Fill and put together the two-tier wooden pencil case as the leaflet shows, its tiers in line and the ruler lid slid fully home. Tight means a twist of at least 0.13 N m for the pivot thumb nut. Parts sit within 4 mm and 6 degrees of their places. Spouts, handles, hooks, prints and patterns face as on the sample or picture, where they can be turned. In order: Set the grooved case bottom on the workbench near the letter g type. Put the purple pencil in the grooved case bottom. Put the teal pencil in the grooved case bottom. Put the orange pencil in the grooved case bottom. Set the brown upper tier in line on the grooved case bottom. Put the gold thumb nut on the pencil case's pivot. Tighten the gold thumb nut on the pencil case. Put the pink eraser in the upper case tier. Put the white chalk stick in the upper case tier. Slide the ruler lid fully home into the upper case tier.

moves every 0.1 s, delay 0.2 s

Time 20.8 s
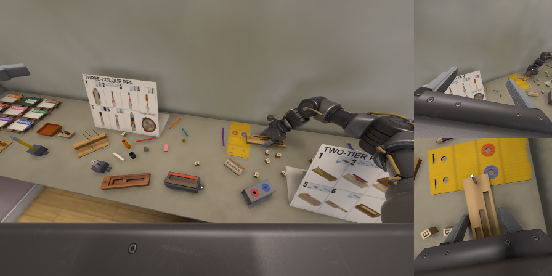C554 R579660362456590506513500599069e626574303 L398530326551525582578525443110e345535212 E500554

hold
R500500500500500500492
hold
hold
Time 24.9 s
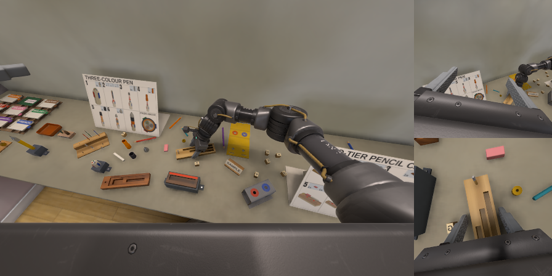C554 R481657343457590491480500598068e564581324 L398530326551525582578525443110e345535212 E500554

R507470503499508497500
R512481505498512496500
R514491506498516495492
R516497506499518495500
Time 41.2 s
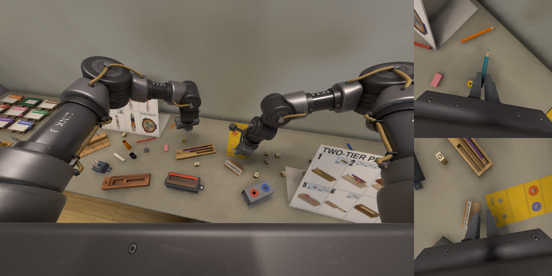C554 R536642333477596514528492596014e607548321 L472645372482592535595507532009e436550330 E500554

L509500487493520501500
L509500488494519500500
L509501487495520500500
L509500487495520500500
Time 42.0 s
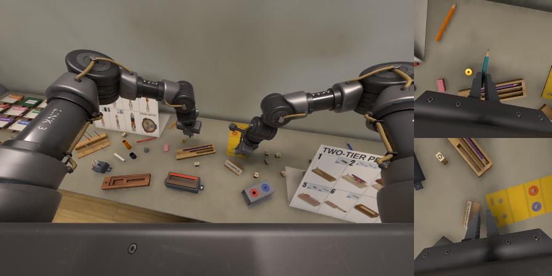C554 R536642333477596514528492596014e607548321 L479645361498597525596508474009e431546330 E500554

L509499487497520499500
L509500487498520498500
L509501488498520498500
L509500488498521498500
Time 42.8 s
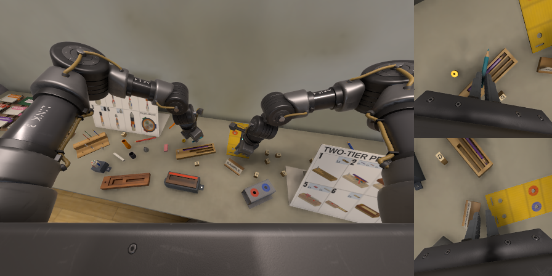C554 R536641333477596514528492596014e607547320 L487644351515598515566502425009e426542329 E500554

L508500487501520496500
L509501487501520496500
L508502488501519496500
L507507490501516497500
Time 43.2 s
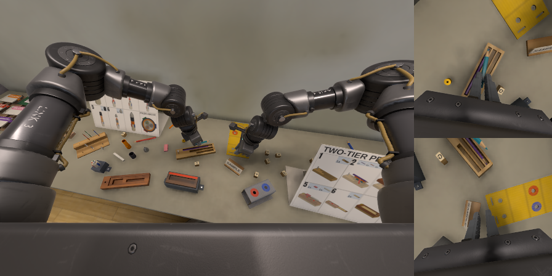C554 R536641333477596514528492596014e607547321 L490644345523597510541500409009e424543329 E500554

L505513492501512497500
L503516495500507498500
L501515499e502509501
L501509500
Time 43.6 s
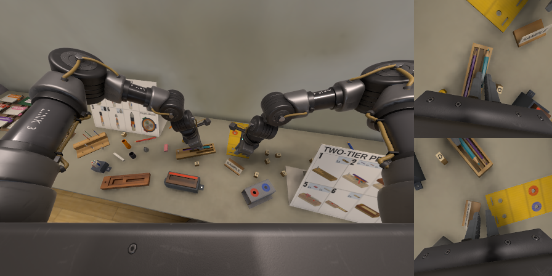C554 R536641333477596514528492596014e607547321 L493648341529595506521500402009e422547329 E500554

hold
L500500499501500500500
hold
hold
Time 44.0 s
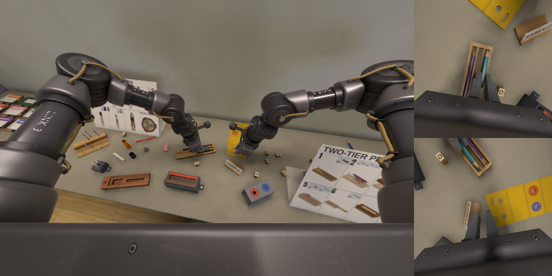C554 R536641333477596514528492596014e607547320 L493651341529595506521499402009e423548329 E500554

hold
L500502501499500500500
L500504501499500501500
L500507500499500501500
L500509500499500501500
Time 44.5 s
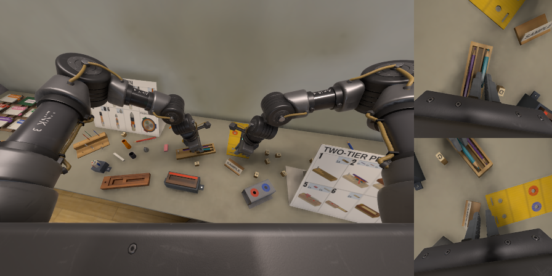C554 R536641333477596514528492596014e607547321 L493651342529595506520499402009e424548329 E500554

L500510500
L500510500
L500507500
L500505500500500500505
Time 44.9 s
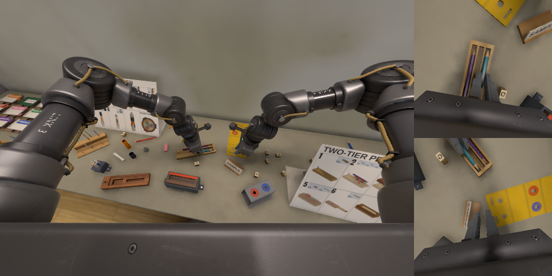C554 R536641333477596514528492596014e607547321 L493655342528596504520499402009e425551329 E500554

hold
hold
hold
hold
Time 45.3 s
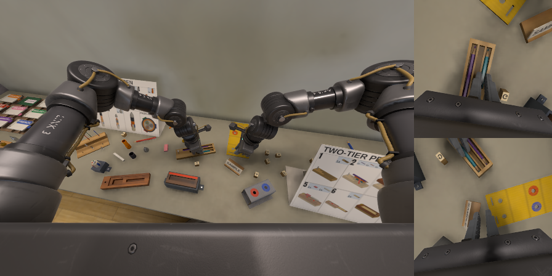C554 R536641333477596514528492596014e607547321 L493657342528596504520499402014e425552329 E500554

hold
L500495500
L500489500
L499479501
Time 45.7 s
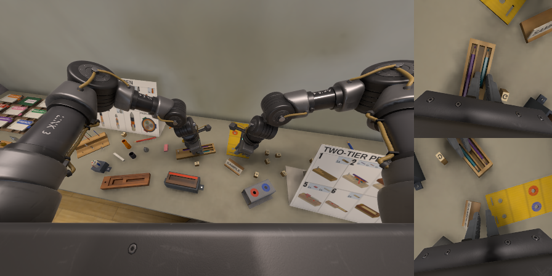C554 R536641333477596514528492596014e607547321 L493657342528596504520499402014e425552329 E500554

L497473503499498501540
L491474512498495502540
L484480521498491502540
L475490532497486503527
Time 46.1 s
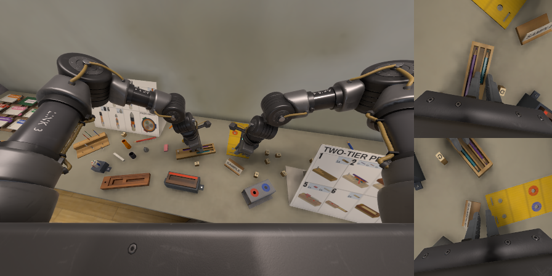C554 R536641333477596514528492596014e607547321 L493648343527596504522498403022e423545329 E500554

L469496541497483504500
L466500545496481505500
L466501545497481505500
L466501545497481505500
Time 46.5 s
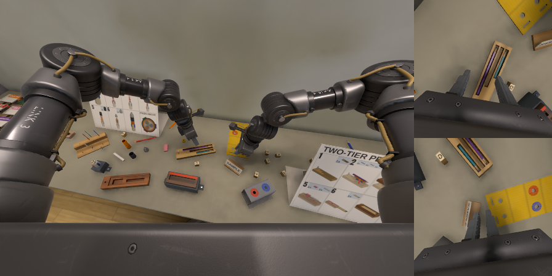C554 R536641333477596514528492596014e607547321 L482644357522597505542496409056e421543328 E500554

L466500545498481505500
L466500545499481505500
L466501544499481505500
L468504542499482505500
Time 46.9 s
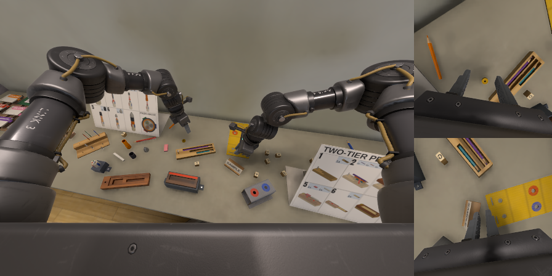C554 R536641333477596514528492596014e607547321 L469644373515599505562495422056e423545329 E500554

L473507537500484504500
L481514526500488503500
L488519516500493502500
L495519507
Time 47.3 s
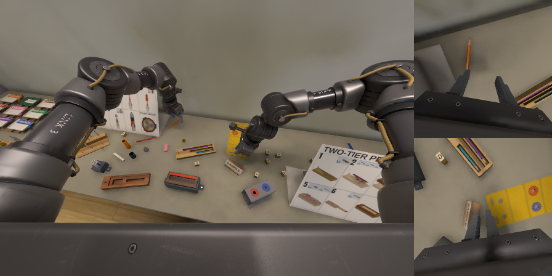C554 R536641333477596514528492596014e607547320 L455646392507600506582498442056e437555329 E500554

L499514502501500501500
L500507500
hold
L500500500
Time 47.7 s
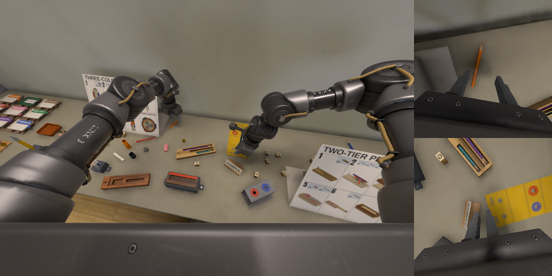C554 R536641333477596514528492596014e607547320 L453653394505600506584499446056e443562328 E500554

hold
hold
L500506501
L500511501
L500516501e510519495
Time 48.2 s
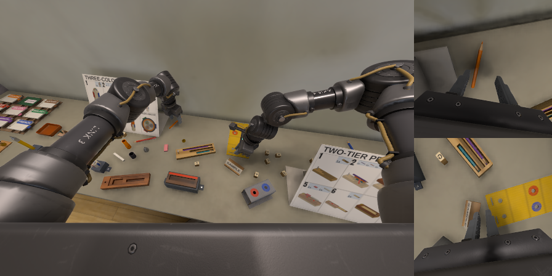C554 R536641333477596514528492596014e607547321 L453653394505600507584500445056e443563328 E500554

L500516501e509520494
L500513500e507517495
L500509500501500500460e504511497
L500505500501500500460e501506498
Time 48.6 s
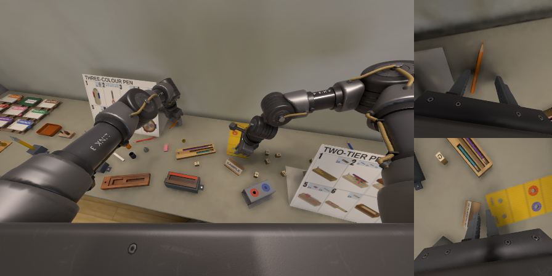C554 R536641333477596514528492596014e607547320 L453660395505600507584500445056e447570327 E500554

L500503500500499500460e501503499
L500501500500499500460e499501499
L500500500500500500471
L500500500
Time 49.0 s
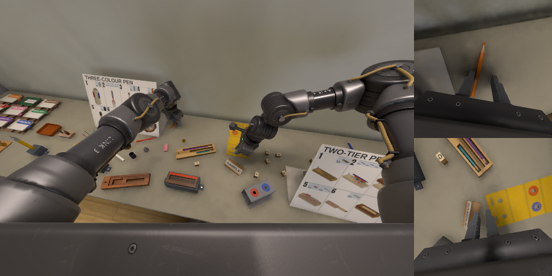C554 R536641333477596514528492596014e607547321 L453662395505600507584500446029e448573326 E500554

hold
hold
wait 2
L500489500
L500478500
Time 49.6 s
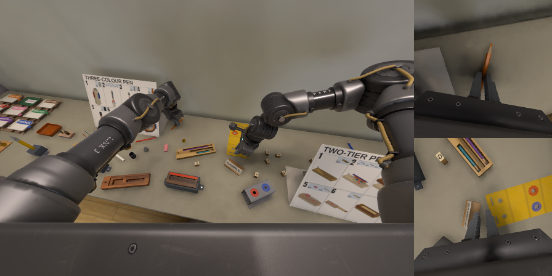C554 R536641333477596514528492596014e607547321 L453662395505600507584500446009e448573326 E500554

L501467498500501500500
L504464492500503499500
L511468483500507498500
L519478473500512497500
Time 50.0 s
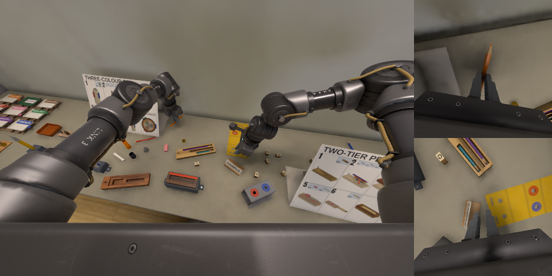C554 R536641333477596514528492596014e606547320 L454651394505600507583500445009e440560329 E500554

L527488464501517496500
L531495459501519496500
L533499456502520495500
L533500455502520495500
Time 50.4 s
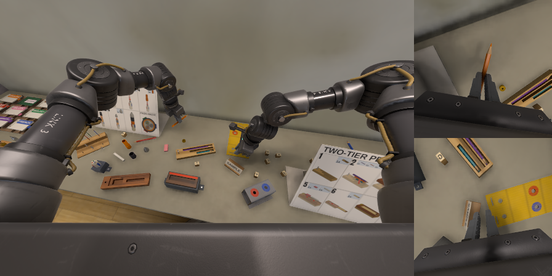C554 R536641333477596514528492596014e607547321 L464644381511599508569498428009e424550329 E500554

L532500455502520495500
L532500455502520495500
L532501455503520495500
L531502457503519495500
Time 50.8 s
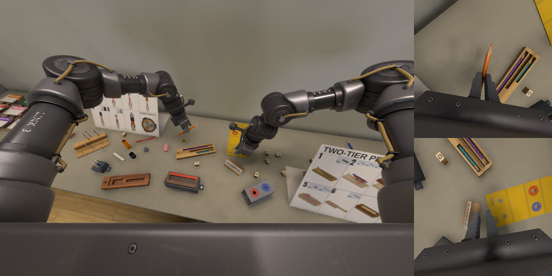C554 R536641333477596514528492596014e607547321 L476644365519598507549497413009e418548328 E500554

L527506463503516495500
L522511472503513496500
L513515482502508498500
L506516491
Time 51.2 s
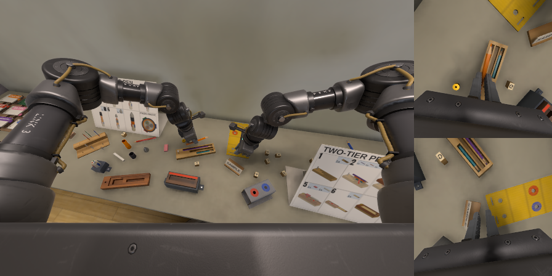C554 R536641333477596514528492596014e607547321 L488646348527596507524500403009e417551328 E500554

L501510498500501499500
L500504500
hold
hold
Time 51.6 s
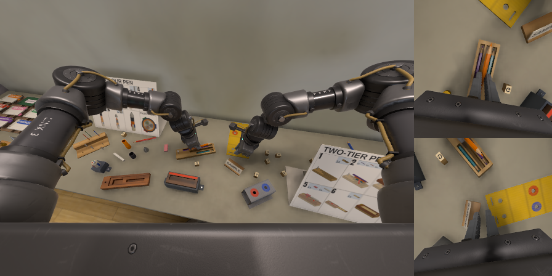C554 R536641333477596514528492596014e607547320 L490651345529596506521500402009e417555328 E500554

L500502499499500500500
L500504499
L500507500498501501500
L500509500
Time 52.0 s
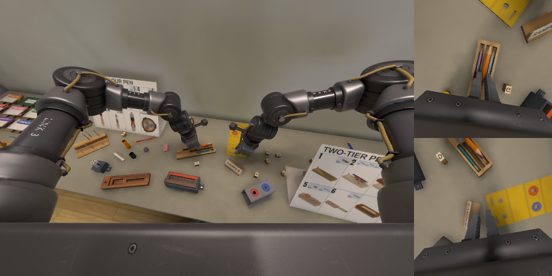C554 R536641333477596514528492596014e607547321 L490652345529596505521499402009e418555328 E500554

L500511499
L500511499
L500508500
L500504500500500500505
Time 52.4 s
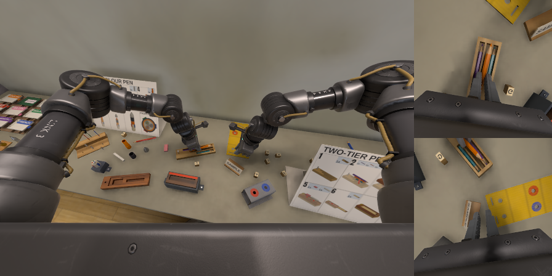C554 R536641333477596514528492596014e607547321 L490656345528596504520498402009e419558328 E500554

L500502500
hold
hold
hold
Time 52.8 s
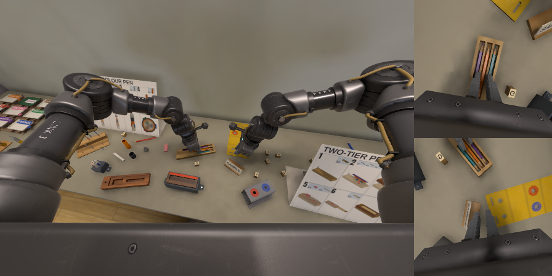C554 R536641333477596514528492596014e607547321 L490657345528596504520498402014e419559328 E500554

hold
L500494500
L499488500
L498479499
L495473497500500500540
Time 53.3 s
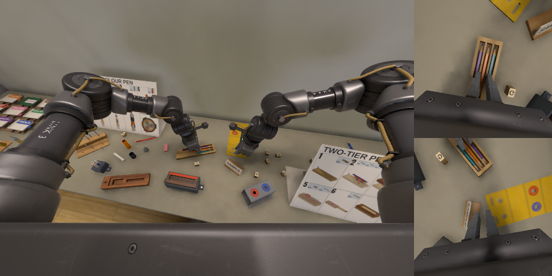C554 R536641333477596514528492596014e607547320 L490655345528596504520498402014e419557328 E500554

L486474492500501499540
L474480487500501499540
L461490481500501499540
L452496476500502499540
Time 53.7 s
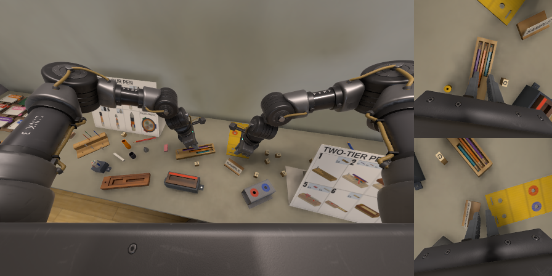C554 R536641333477596514528492596014e606547321 L486646343529596504519498402026e414552327 E500554

L448499474500502498530
L449500473500502498500e447498474
L449500473e447497470
L449500473500502499500e449497466
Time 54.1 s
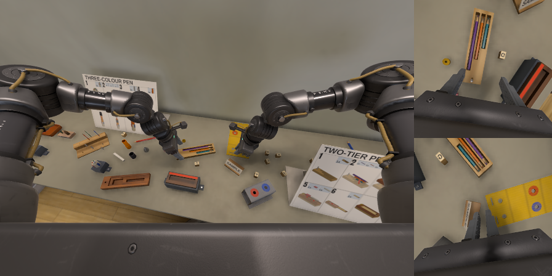C554 R536641333477596514528492596014e607547320 L464644332531595504517498401078e389549318 E500554

L448500474500502499500
L448500474501502498500
L448500473501502498500
L448500473
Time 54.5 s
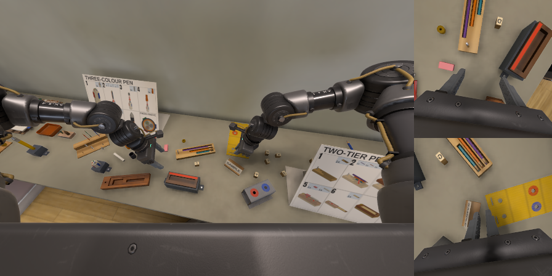C554 R536641333477596514528492596014e607547320 L445644322533594503514499401078e373549306 E500554

L449500474500502499500
L449500474500502499500
L451502475500502498500
L456505477
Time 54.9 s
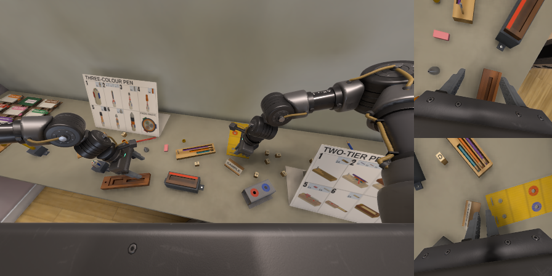C554 R536641333477596514528492596014e607547321 L424644311535594504512500401078e355550284 E500554

L467512483500501499500
L478517489
L490517495
L497514499
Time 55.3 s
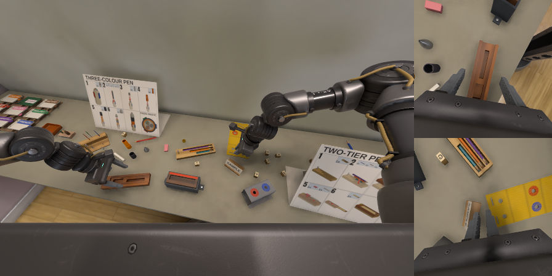C554 R536641333477596514528492596014e607547321 L408647303537593504510500400078e345551264 E500554

L500508500
hold
hold
hold
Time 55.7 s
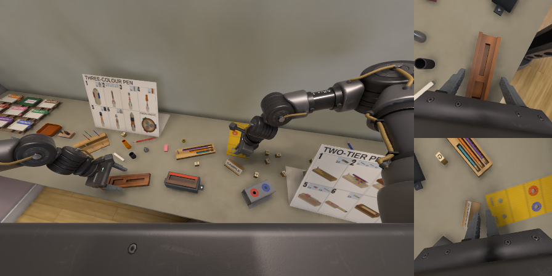C554 R536641333477596514528492596014e607547320 L406652302537593503510500400078e345553262 E500554

hold
L500503501
L500506501
L500510501
L500513502
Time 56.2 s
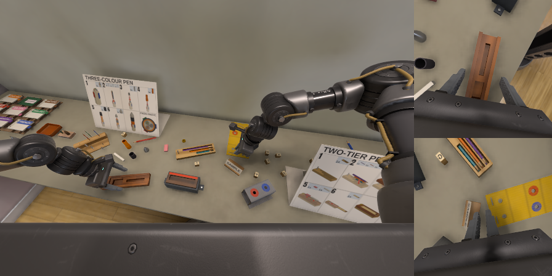C554 R536641333477596514528492596014e607547321 L406653302537593503510500400078e345553263 E500554

L500514502501501500500
L500513500
L500509499500500500500
L500505500500500500492
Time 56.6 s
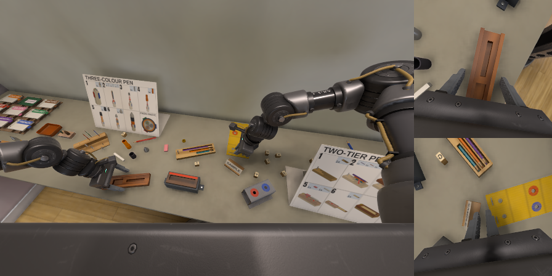C554 R536641333477596514528492596014e607547321 L406657303537593503509500400078e346555265 E500554

L500503500
hold
L500501500500500500492
hold
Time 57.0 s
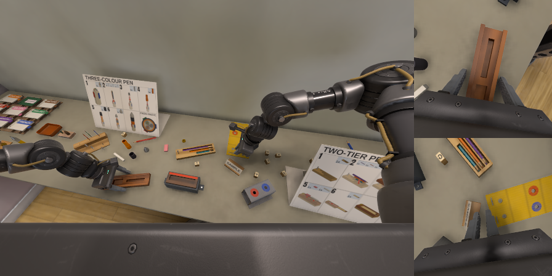C554 R536641333477596514528492596014e607547321 L406660303537593503509500400070e346556266 E500554

L500500500500500500492
hold
L500500500500499500492
hold
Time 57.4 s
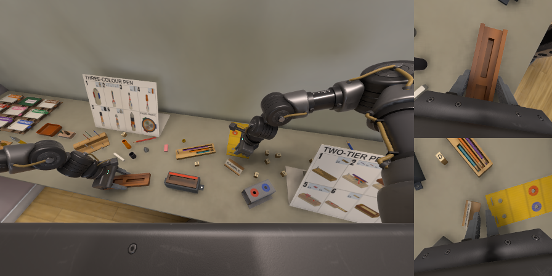C554 R536641333477596514528492596014e607547321 L406661303537593503509500400056e346556266 E500554

L500500499500500500500
hold
hold
L501493500
L501486500
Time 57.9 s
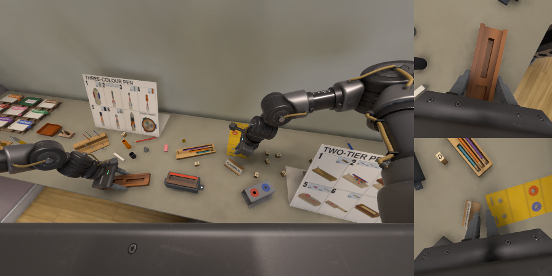C554 R536641333477596514528492596014e607547321 L406661303537593503509500400056e346556266 E500554

L501474501
L504465501
L513463504
L524469508500499500500
